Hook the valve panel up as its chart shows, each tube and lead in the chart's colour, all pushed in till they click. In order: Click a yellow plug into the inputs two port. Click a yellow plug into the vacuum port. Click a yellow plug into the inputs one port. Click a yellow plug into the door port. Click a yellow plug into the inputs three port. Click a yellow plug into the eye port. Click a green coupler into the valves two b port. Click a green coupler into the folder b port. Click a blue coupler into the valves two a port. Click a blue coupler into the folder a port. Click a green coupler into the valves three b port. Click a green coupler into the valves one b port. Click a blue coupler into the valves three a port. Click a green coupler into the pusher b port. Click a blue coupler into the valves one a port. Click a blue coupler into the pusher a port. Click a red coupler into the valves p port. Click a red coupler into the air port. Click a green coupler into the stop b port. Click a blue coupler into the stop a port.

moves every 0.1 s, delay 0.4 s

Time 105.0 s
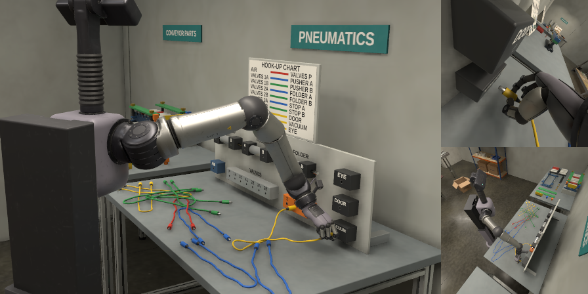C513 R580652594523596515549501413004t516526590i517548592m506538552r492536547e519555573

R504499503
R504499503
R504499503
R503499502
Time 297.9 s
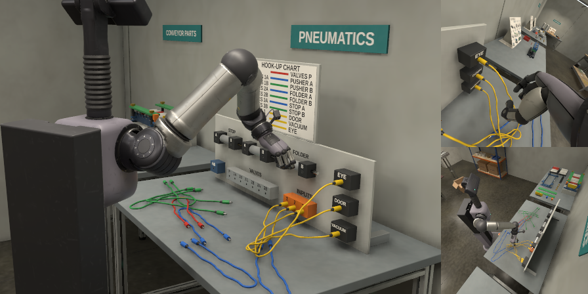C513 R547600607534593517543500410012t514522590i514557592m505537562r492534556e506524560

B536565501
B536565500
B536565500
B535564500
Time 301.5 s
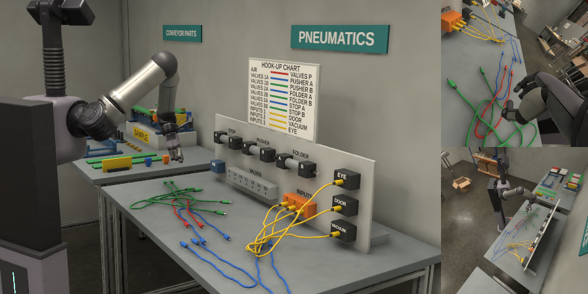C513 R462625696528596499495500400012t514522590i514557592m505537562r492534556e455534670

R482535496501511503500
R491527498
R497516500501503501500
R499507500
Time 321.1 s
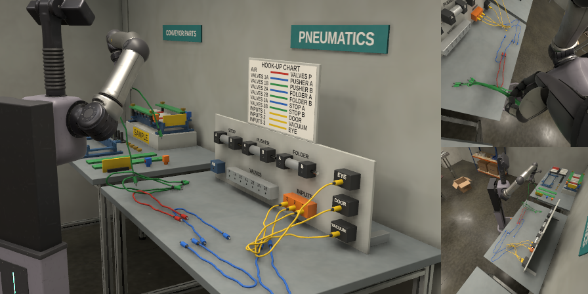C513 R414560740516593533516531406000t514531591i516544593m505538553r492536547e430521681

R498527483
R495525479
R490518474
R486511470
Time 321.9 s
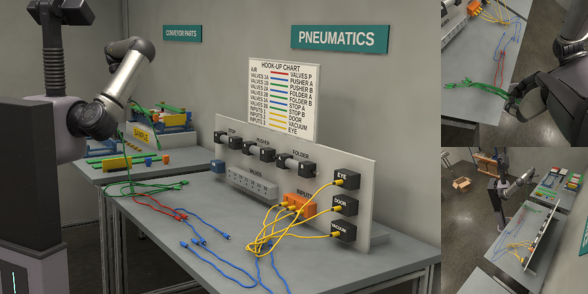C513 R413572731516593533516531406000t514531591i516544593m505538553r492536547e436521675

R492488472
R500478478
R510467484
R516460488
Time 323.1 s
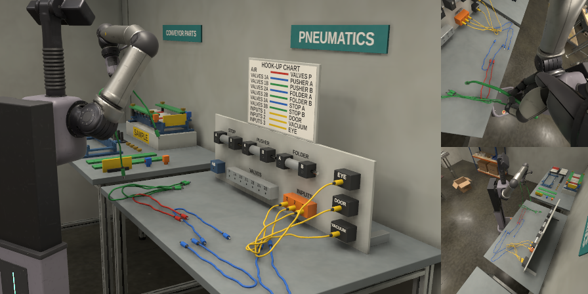C513 R414552709516593533516531406000t514531591i516544593m505538553r492536547e439514655

hold
hold
hold
hold
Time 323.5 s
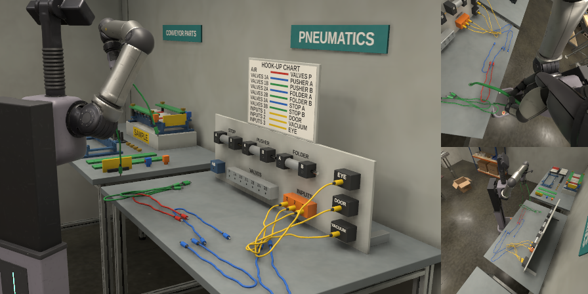C513 R415550708516593533516531406000t514531591i516544593m505538553r492536547e437513654

R498500501
hold
hold
hold
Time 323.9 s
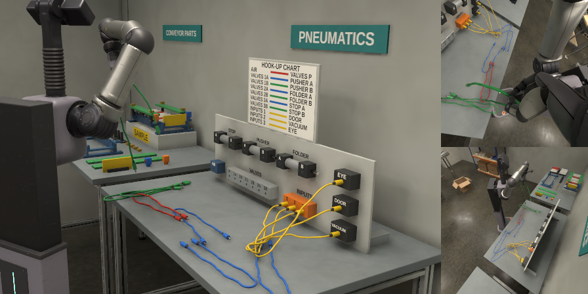C513 R415550708516593533516531406000t514531591i516544593m505538553r492536547e437513654

hold
hold
hold
hold
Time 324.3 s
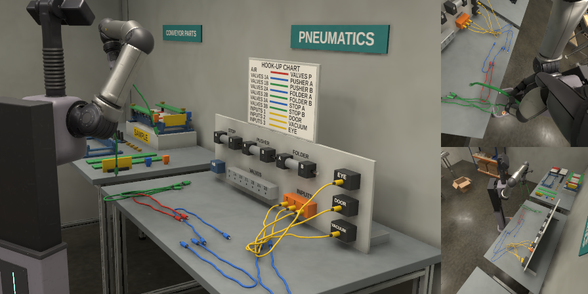C513 R414550709516593533516531406000t514531591i516544593m505538553r492536547e437513654

hold
hold
hold
hold
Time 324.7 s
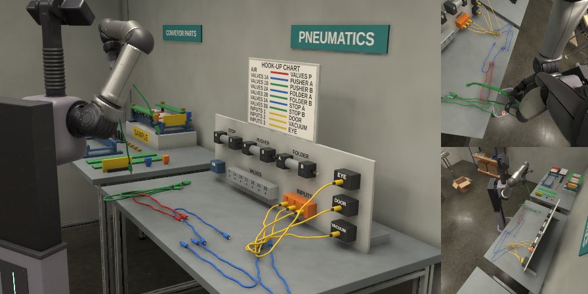C513 R415550709516593533516531406000t514531591i516544593m505538553r492536547e437513654

hold
hold
hold
hold
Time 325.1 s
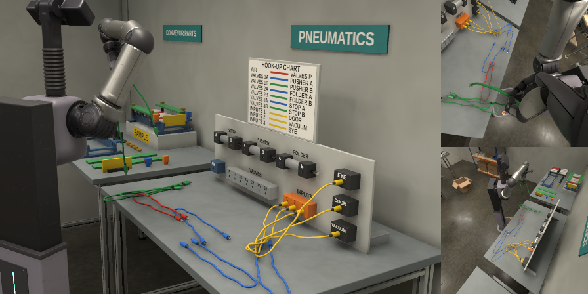C513 R415550709516593533516531406000t514531591i516544593m505538553r492536547e437513654

hold
hold
hold
hold
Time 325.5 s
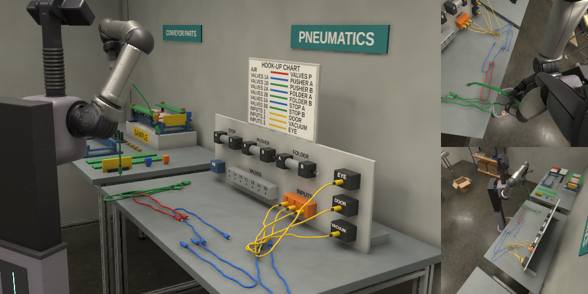C513 R415550709516593533516531406000t514531591i516544593m505538553r492536547e437513654

hold
hold
hold
hold
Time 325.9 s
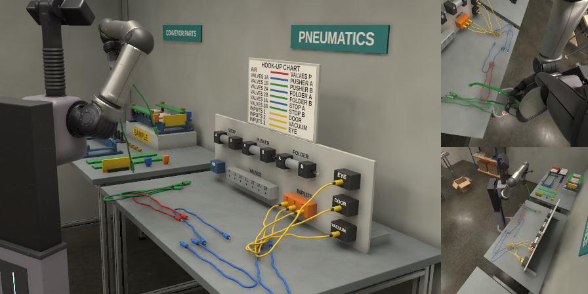C513 R415550709516593533516531406000t514531591i516544593m505538553r492536547e437513654

hold
hold
hold
hold
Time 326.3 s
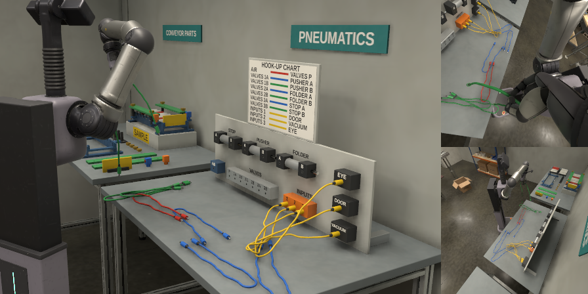C513 R415550709516593533516531406000t514531591i516544593m505538553r492536547e437513654

hold
hold
hold
hold
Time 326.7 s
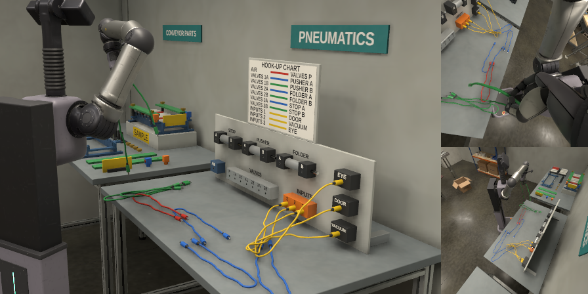C513 R415550709516593533516531406000t514531591i516544593m505538553r492536547e437513654

hold
hold
hold
hold
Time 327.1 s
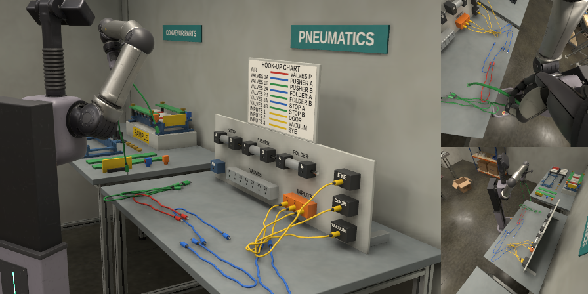C513 R415550709516593533516531406000t514531591i516544593m505538553r492536547e437513654

hold
hold
hold
hold
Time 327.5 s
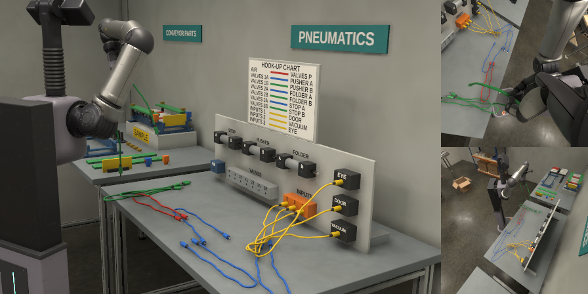C513 R415550709516593533516531406000t514531591i516544593m505538553r492536547e437513654

hold
hold
hold
hold
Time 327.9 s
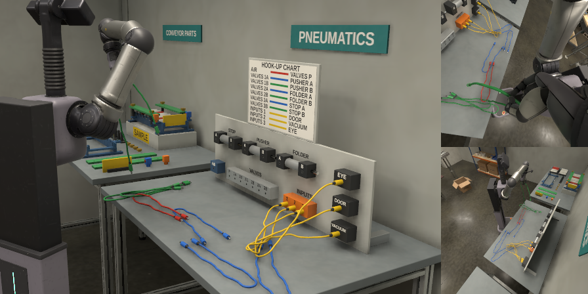C513 R415550709516593533516531406000t514531591i516544593m505538553r492536547e437513654

hold
hold
hold
hold
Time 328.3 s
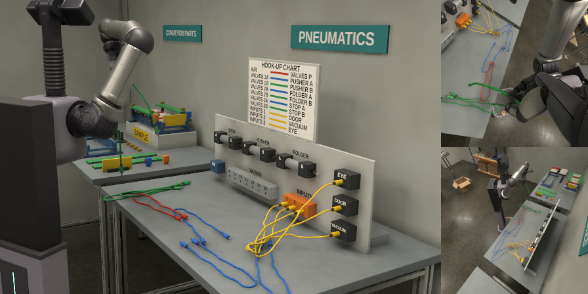C513 R415550709516593533516531406000t514531591i516544593m505538553r492536547e437513654

hold
hold
hold
hold
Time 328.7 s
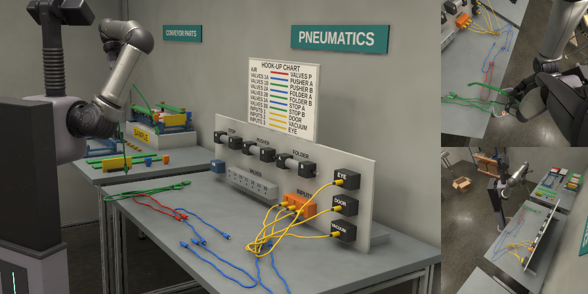C513 R415550709516593533516531406000t514531591i516544593m505538553r492536547e437513654

hold
hold
hold
hold
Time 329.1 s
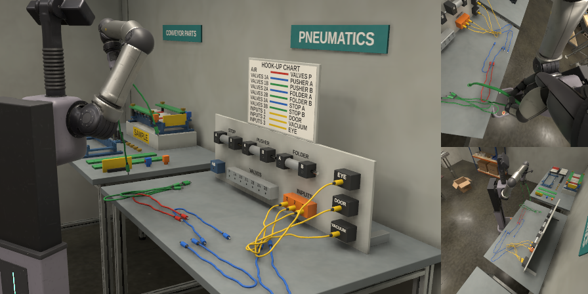C513 R415550709516593533516531406000t514531591i516544593m505538553r492536547e437513654

hold
hold
hold
hold
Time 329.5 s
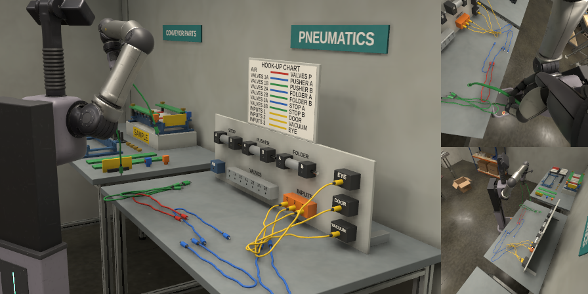C513 R415550709516593533516531406000t514531591i516544593m505538553r492536547e437513654

hold
hold
hold
hold
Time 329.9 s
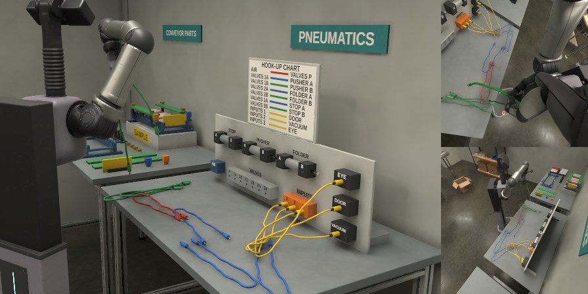C513 R415550709516593533516531406000t514531591i516544593m505538553r492536547e437513654

hold
hold
hold
hold
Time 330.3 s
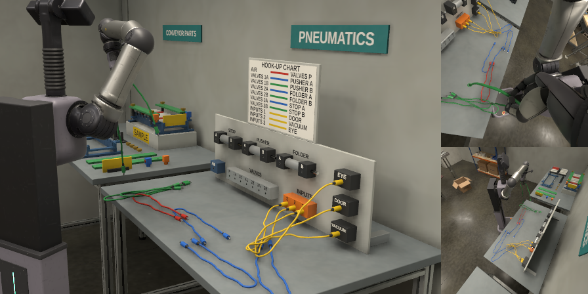C513 R415550709516593533516531406000t514531591i516544593m505538553r492536547e437513654

hold
hold
hold
hold
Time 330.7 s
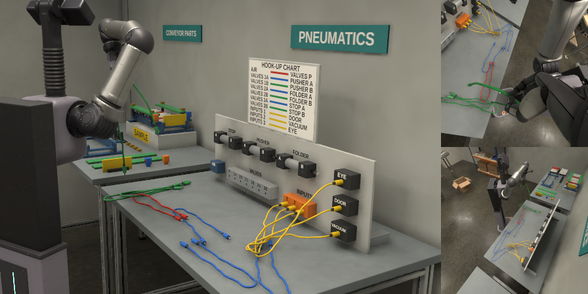C513 R415550709516593533516531406000t514531591i516544593m505538553r492536547e437513654

hold
hold
hold
hold
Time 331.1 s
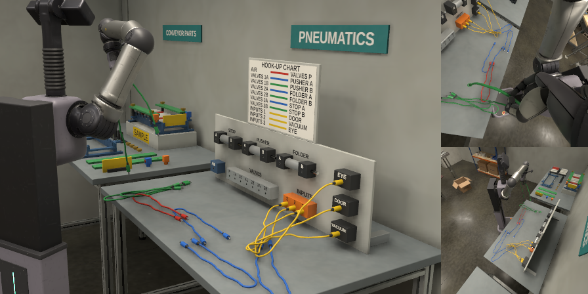C513 R415550709516593533516531406000t514531591i516544593m505538553r492536547e437513654

hold
hold
hold
hold
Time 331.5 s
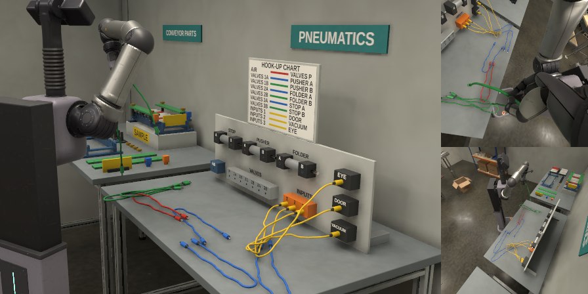C513 R415550709516593533516531406000t514531591i516544593m505538553r492536547e437513654

hold
hold
hold
hold
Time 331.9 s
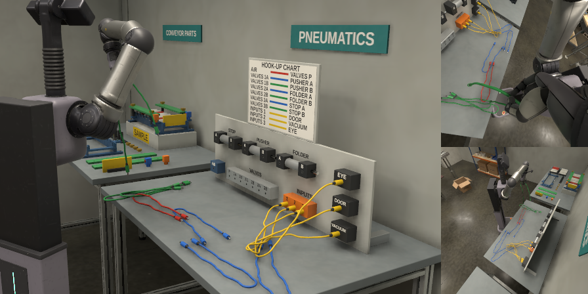C513 R415550709516593533516531406000t514531591i516544593m505538553r492536547e437513654

hold
hold
hold
hold
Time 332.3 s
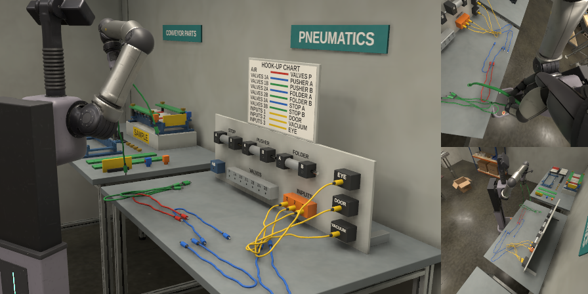C513 R415550709516593533516531406000t514531591i516544593m505538553r492536547e437513654

hold
hold
hold
hold
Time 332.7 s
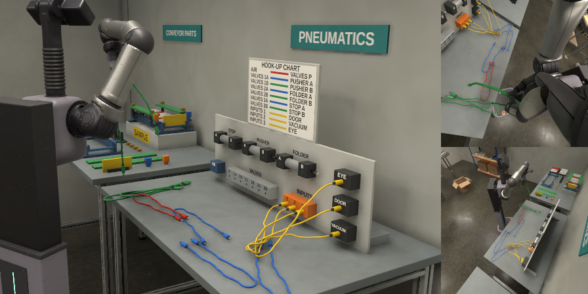C513 R415550709516593533516531406000t514531591i516544593m505538553r492536547e437513654

hold
hold
hold
hold
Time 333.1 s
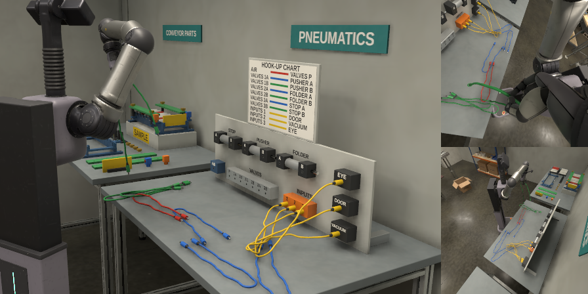C513 R415550709516593533516531406000t514531591i516544593m505538553r492536547e437513654

hold
hold
hold
hold
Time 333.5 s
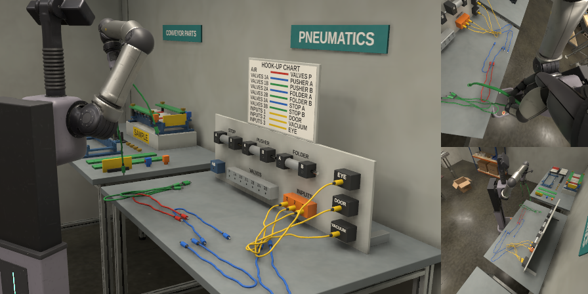C513 R415550709516593533516531406000t514531591i516544593m505538553r492536547e437513654

hold
hold
hold
hold
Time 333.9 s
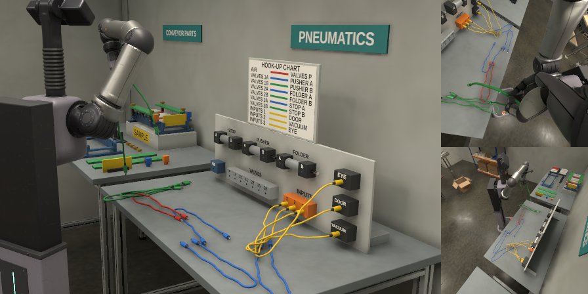C513 R415550709516593533516531406000t514531591i516544593m505538553r492536547e437513654

hold
hold
hold
hold
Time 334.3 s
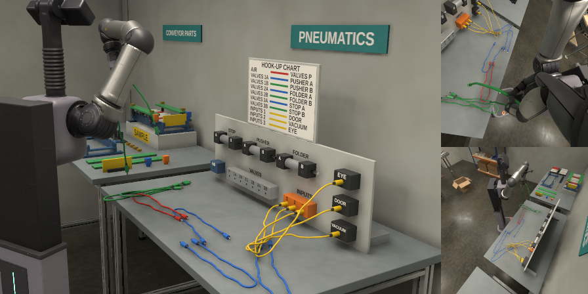C513 R415550709516593533516531406000t514531591i516544593m505538553r492536547e437513654

R507502502499501499500
R516505503498504497500e501500499
R532510506496508494500e501500499
R545514508495511492500e500500500
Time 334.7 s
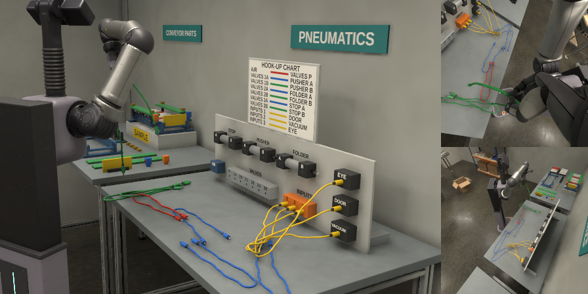C513 R415550709516593533516531406000t514531591i516544593m505538553r492536547e437513654

R555518510494513490500e501501505
R560519510493514489500e502503509
R562519509492514489500e502504513
R562519505491514490500e502505515
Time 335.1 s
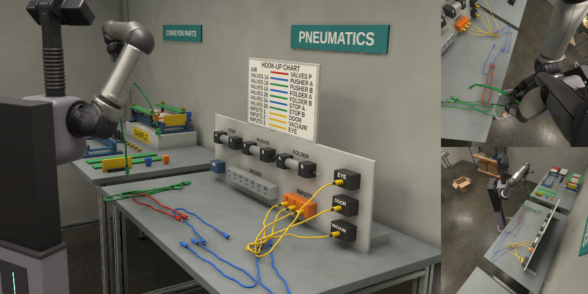C513 R422552710521593530511528405000t514531591i516544593m505538553r492536547e438513654

R559516496490513492500e500503511
R556513484488511494500e499501505
R552509470486510497500e497498497
R549506460485509499500e497496492
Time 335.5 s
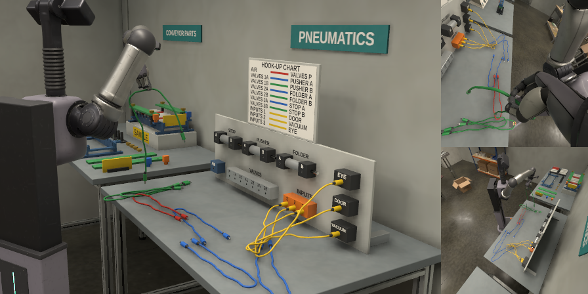C513 R443559712536592517498519402000t514531591i516544593m505538553r492536547e439514658

R547504454485509501500e497496491
R547504452485508502500e498497493
R547504452485508503500e501500496
R547504452484508503500e501501502
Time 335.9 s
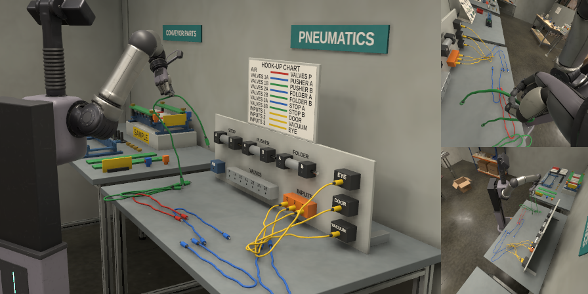C513 R464564704542591495484502401000t514531591i516544593m505538553r492536547e438514658

R547505452484508504500e500502509
R546505453485508504500e498503517
R543505455487507503500e497504520
R539504458490505502500e497505521
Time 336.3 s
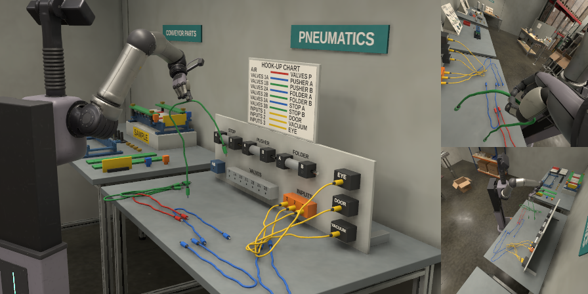C513 R479566689538590478476487404000t514531591i516544593m505538553r492536547e438514656

R533504462494503501500e497505518
R528503465e498504513
R523505469e502504505
R519508473
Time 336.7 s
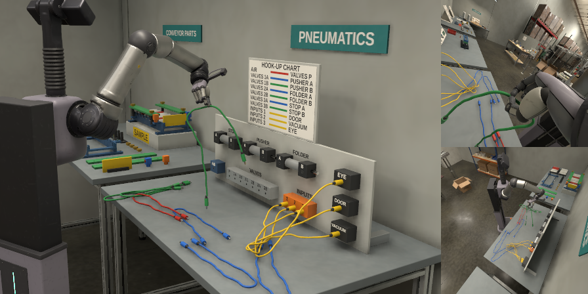C513 R495568673530587460469470410000t514532591i516544593m505538553r492536547e438515662

R512515481
R504523490501499500500
R492530502505497500500
R481536512508495500500
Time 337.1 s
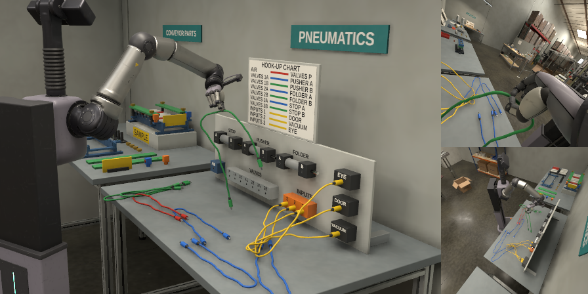C513 R504570661529585456467466412000t514532591i516544593m505538553r492536547e438517665

R471539519512493500500
R465541523514491500500
R462542525515490501500
R462543526515490501500
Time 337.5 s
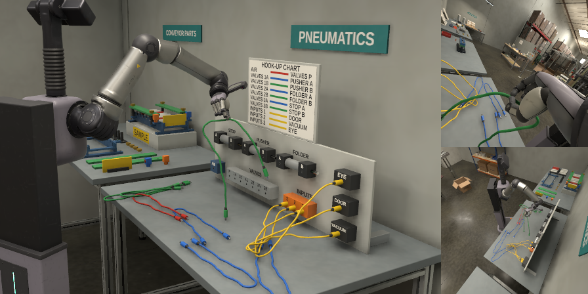C513 R506578658529587459469469410000t514532591i516544593m505538553r492536547e440517663

R463543525514491502500e494496500
R464543524514491503500e500499499
R465542522511492504500e505503502
R467542519508493504500
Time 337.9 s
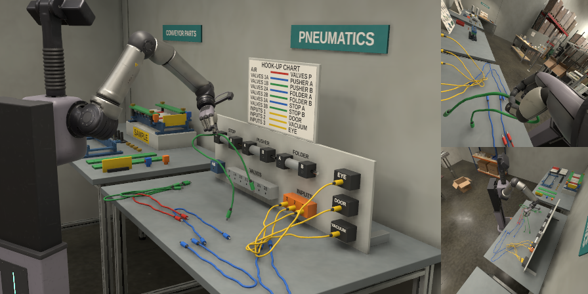C513 R495593666533592477479483404000t514532591i516544593m505538553r492536547e437515661

R469542516505495504500
R470541514503497503500
R471541513501498503500
R471541512500498503500
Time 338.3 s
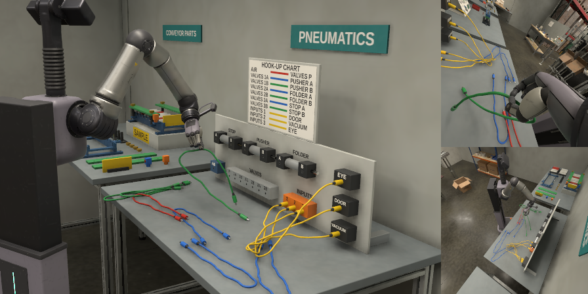C513 R483608675531595494489497401000t514532591i516544593m505538553r492536547e437515663

R471542512500497503500
R471542512501497503500
R471541512501497503500e501525532
R472541512501498503500e500527532
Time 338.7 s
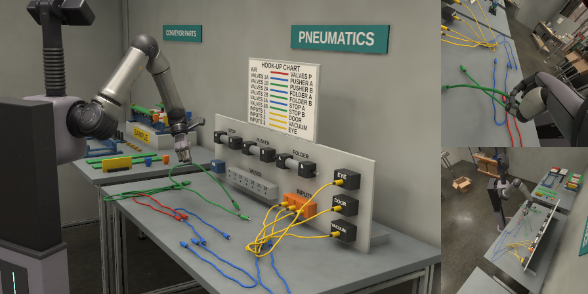C513 R473622680528596498493499400000t514532591i516544593m505538553r492536547e440521671

R473539511500498503500e499528531
R474537511500498503500e499528528
R479530509e499523521
R484522506501499502500e498517515
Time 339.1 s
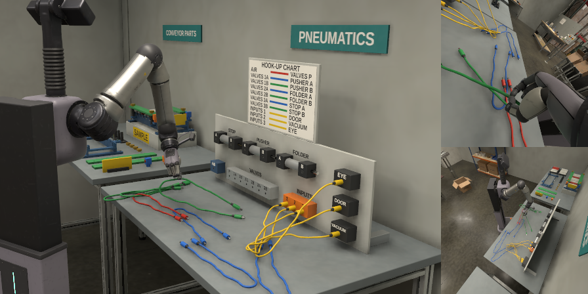C513 R463637684525597499497500400000t514532591i516544593m505538553r492536547e441529682

R491511503
hold
hold
R499500500
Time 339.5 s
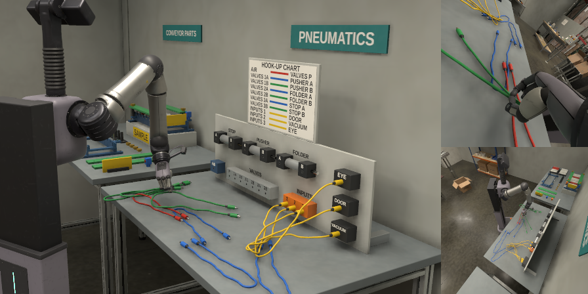C513 R455649687522598499499499400000t514532591i516544593m505538553r492536547e440538690

hold
Rt505524481i506477478
Rt503515492i503486489m500500502r500499502
Rt500492504i499509503m500499504r500497505
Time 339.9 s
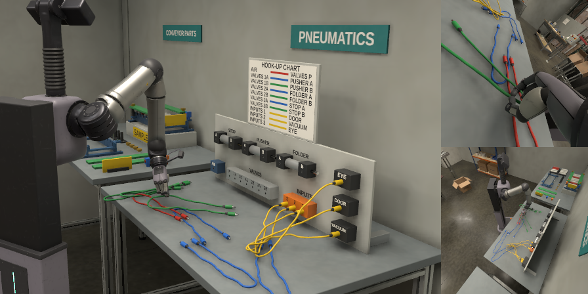C513 R454651688521598500499500400000t514532591i516544593m505538553r492536547e440539691

Rt499476506i497529505m500499508r500499506
Rt499473505i497533504m500499507r500499507
Rt499480502i498523502m500500505
Rt499490500i499508500
